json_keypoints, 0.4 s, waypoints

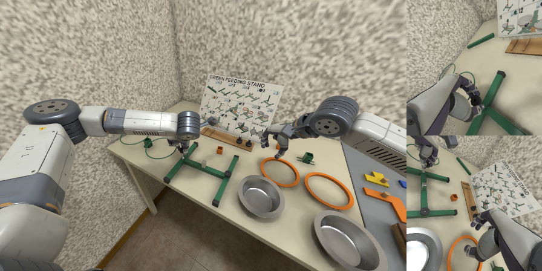R 548 -129 993, 1 -3 -100, 83 56 -1, 45, tips 15 17 124, 24 77 125, 6 77 125, -10 40 66, -22 39 60. L 540 216 920, 0 2 -100, -69 -72 -1, 19, tips 16 -28 124, 24 -62 125, 6 -63 125, -10 -43 56, -22 -42 51. Base. Head 14 39. Camera 133 21 1354, 76 19 -62, 24 -97 0
{"right": {"points": [547.1, -125.9, 1113.3, 521.2, -147.6, 993.7, 575.2, -111.2, 993.1], "thumb": [15.2, 17.0, 124.2], "index": [23.7, 77.1, 125.4], "middle": [5.8, 77.3, 125.3], "ring": [-9.7, 39.9, 65.9], "little": [-21.7, 39.1, 59.5]}, "left": {"points": [539.8, 213.9, 1040.2, 526.4, 202.2, 919.9, 553.4, 230.4, 920.5], "thumb": [16.0, -28.3, 124.3], "index": [24.4, -61.5, 125.0], "middle": [6.3, -63.1, 124.9], "ring": [-10.3, -42.8, 56.0], "little": [-22.1, -41.7, 50.6]}, "base": [0.0, 0.0, 0.000], "head": [0.246, 0.675]}

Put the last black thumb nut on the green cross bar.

{"right": {"points": [547.5, -126.1, 1113.2, 521.3, -147.9, 993.6, 575.8, -111.2, 993.0], "thumb": [15.0, 16.8, 124.2], "index": [23.3, 77.6, 125.5], "middle": [5.7, 77.3, 125.3], "ring": [-9.8, 40.4, 65.5], "little": [-21.3, 39.0, 58.9]}, "left": {"points": [534.0, 212.3, 1026.2, 525.8, 205.6, 906.1, 539.7, 225.5, 906.5], "thumb": [17.8, -44.4, 120.0], "index": [22.5, -52.5, 123.0], "middle": [5.5, -54.8, 121.8], "ring": [-10.7, -42.3, 55.8], "little": [-21.6, -41.7, 50.4]}, "base": [0.0, -0.1, 0.000]}
